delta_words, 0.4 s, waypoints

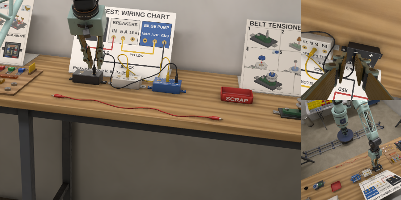R -181 488 1578, 8 88 46, -99 5 9, 23. Camera 586, 3 37 93, 100 -7 0

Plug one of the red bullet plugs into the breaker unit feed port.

R right 68 up 36 near 62 tipnear 16 ccw 13 tipright 11
